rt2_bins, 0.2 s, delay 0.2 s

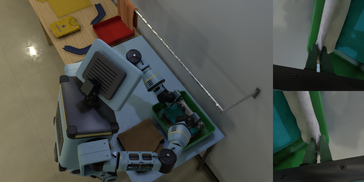R 690 -65 153, 68 18 -71, 69 19 70, 8. L 637 123 150, 67 18 -72, -70 -18 -69, 7. Base. Camera 108 -732 1730, 14 53 -84, 97 -26 -1

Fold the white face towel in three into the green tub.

0 116 125 120 125 138 128 242 116 125 119 125 139 130 240 128 128 128
